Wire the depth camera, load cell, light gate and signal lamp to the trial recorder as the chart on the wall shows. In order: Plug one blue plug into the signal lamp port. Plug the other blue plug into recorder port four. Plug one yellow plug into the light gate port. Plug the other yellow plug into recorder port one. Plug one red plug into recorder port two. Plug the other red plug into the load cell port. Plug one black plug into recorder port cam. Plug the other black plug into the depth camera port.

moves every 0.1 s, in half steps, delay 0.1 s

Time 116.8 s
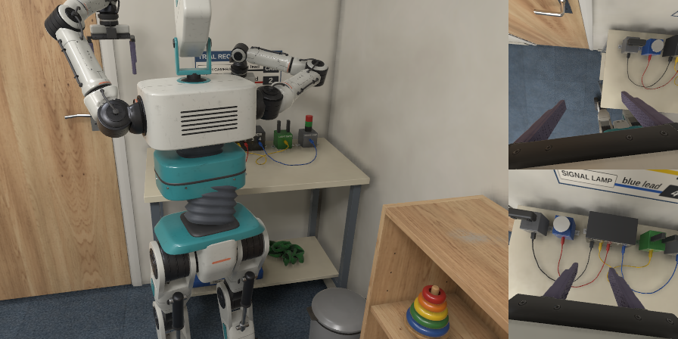C524 R481621663494596527598500522070e557572628 L370576621500600500590500543128e363526548

hold
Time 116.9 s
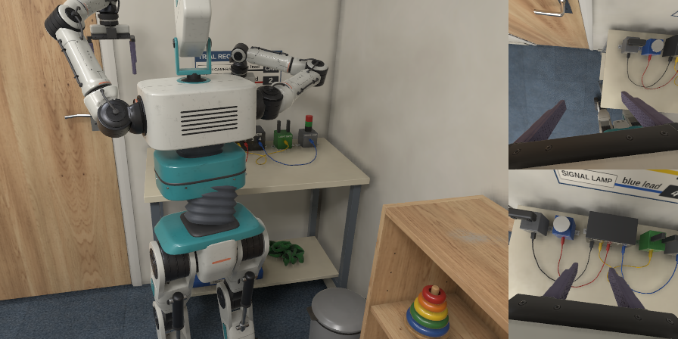C524 R481621663494596527598500522070e557572628 L370576621500600500590500543128e363526548

done
